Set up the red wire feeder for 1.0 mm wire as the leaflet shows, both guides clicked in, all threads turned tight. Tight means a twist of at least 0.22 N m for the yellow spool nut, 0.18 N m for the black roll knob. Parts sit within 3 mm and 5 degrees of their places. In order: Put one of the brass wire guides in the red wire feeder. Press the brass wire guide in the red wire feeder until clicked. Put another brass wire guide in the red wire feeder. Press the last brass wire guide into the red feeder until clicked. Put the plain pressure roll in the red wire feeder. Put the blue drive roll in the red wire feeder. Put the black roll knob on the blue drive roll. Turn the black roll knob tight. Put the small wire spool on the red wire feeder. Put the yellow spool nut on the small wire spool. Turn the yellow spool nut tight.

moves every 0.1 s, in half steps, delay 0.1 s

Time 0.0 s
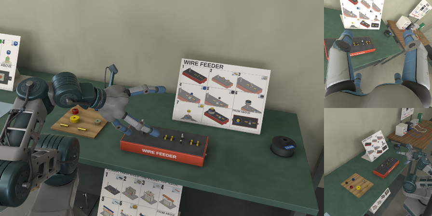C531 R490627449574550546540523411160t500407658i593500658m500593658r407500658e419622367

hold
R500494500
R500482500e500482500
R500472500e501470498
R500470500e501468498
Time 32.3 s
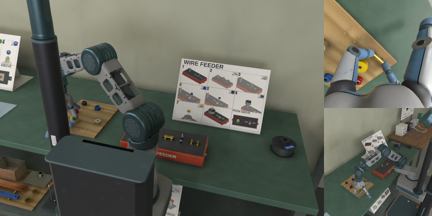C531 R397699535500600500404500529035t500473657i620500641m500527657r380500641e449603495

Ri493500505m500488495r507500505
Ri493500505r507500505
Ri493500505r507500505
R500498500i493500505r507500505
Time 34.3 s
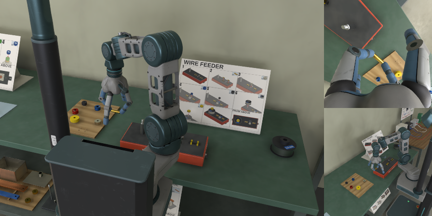C531 R464667517500600500404500528035t500473657i597500656m500527657r402500656e506580462

R608480471
R608482471
R608486471
R608490471
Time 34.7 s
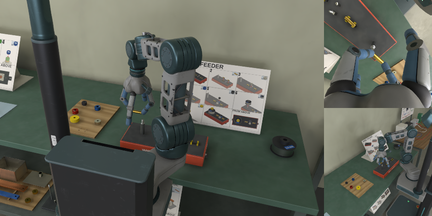C531 R487663511500600500404500528035t500473657i597500656m500527657r402500656e518580448

R610494472
R610498472500498500500
R608506471
R608512471e515500461
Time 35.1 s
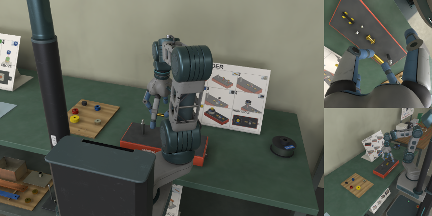C531 R510663505499600500404499526035t500473657i597500656m500527657r402500656e522580435

R605520472
R603530472
R596544475
R586552478
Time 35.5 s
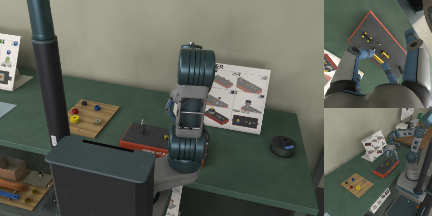C531 R532670499499600500404499526035t500473657i597500656m500527657r402500656e524580431

R562550483
R539542489
R519526496
R507510498
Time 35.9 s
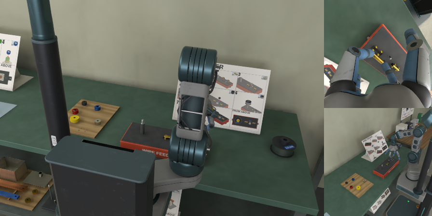C531 R541678496499600500404499527035t500473657i597500656m500527657r402500656e526580434

hold
hold
hold
hold
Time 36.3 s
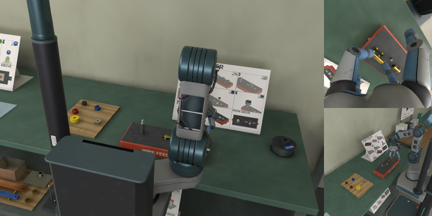C531 R542678496500600500404500527035t500473657i597500656m500527657r402500656e526580434

R500500500
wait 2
R501518498500498500500
R501536498
R501540498
R500532500
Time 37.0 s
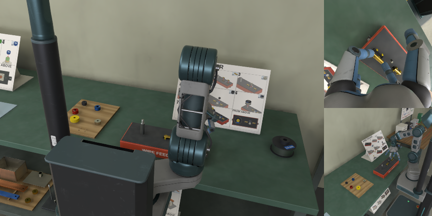C531 R542683496500600500403500526035t500473657i597500656m500527657r402500656e527580437

R498524499
R500518500
R500510500
hold
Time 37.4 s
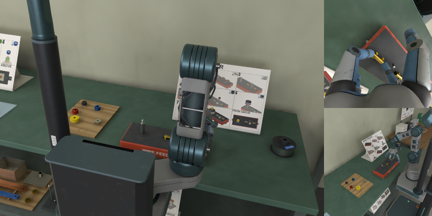C531 R542688496500600500403500526035t500473657i597500656m500527657r402500656e527580439

hold
Rt500504499m500494498
Rt500500499m500500499
Rt500498500m500502500
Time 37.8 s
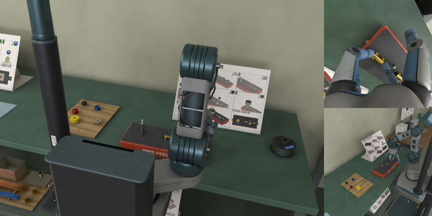C531 R542688496500600500403499526036t500473657i597500656m500527657r402500656e527580439

Rt500497500m500503500
hold
Rt500498500i502500499m500502500r498500499
R500494500
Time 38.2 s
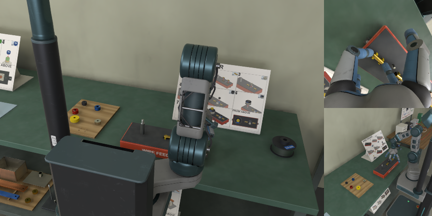C531 R542688496500600500403500526041t500470657i597500656m500530657r402500656e527580439

R500480500
R500474500t500499500i510500495r490500495
R500482500i517500490m500501500r485500491
R500492500t500499500r482500488
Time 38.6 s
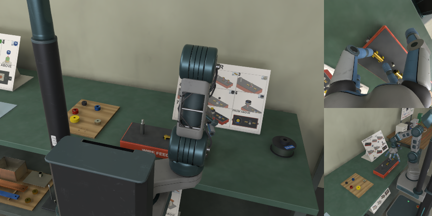C531 R542685496500600500403500526043t500469657i603500653m500531657r396500653e527580437

Ri514500491r485500489
Ri510500492r489500491
Rt500505501i509500492m500496501r493500494
Rt500511501m500489501r496500496
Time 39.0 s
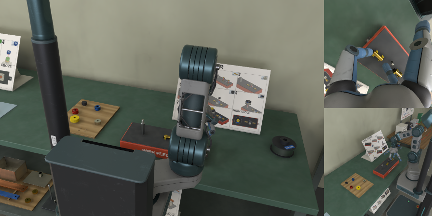C531 R542684496500600500403500526045t500468657i620500642m500532657r379500641e527580437

Rt500512500
Rm500488500
Rt500506499m500494499
Rt500501500m500498499
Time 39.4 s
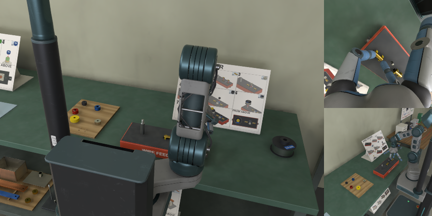C531 R542684496500600500403500526021t500480657i624500638m500520658r376500638e527580437

Rt500505498i499500501m500494497r501500501
Rt500499500i500500499m500499500r500500499
Rt500504498i499500501m500493497r501500501
Rt500507497i495500504m500489495r504500504
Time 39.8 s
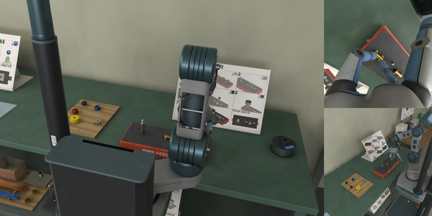C531 R542684496500600500403500526014t500483656i623500639m500516656r377500639e527580437

Rt500511495i493500506m500484492r507500506
Rt500508496
Rt500493504i504500497m500509505r496500497
R500508500t500493504
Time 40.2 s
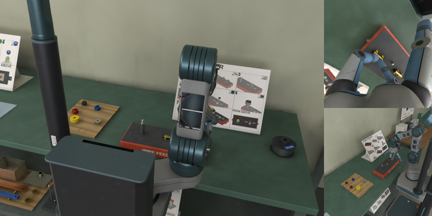C531 R542684496500600500403500526000t500490653i618500644m500506652r383500644e527580437

R500516500
R500522500
R500522500
hold
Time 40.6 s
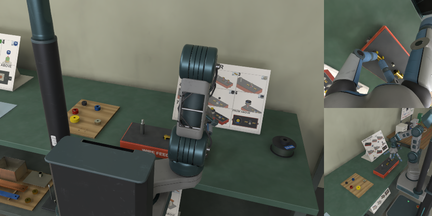C531 R542686496500600501403500526011t500485656i624500639m500515656r376500638e527580438

R500522500t500499501m500499500
Rt500502499i498500502m500494498r502500502
Rt500506497i494500505m500489495r506500505
Rt500508496i493500506m500486493r507500506
R498522499t500508496i493500506m500486493r507500506
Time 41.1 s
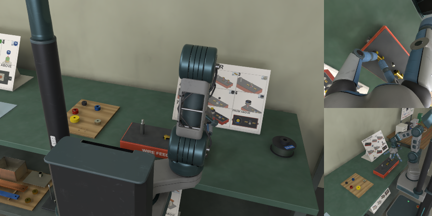C531 R542686496500600501404500526004t500487654i620500641m500510654r379500641e527580438

R493520502t500505499i493500505m500493496r507500505
R490520503t500503500i493500505m500495497r507500505
Ri493500505m500496498r507500505
Ri493500505r507500505
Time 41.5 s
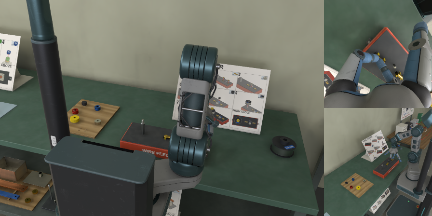C531 R543687495501600501404501527000t500490652i612500648m500505651r388500648e527580438

Ri493500505r507500505
R489516502t500502500m500497498r506500503
R490494503t500496502i502500499m500504501r499500499
R488468504t500486504i506500496m500517504r488500492
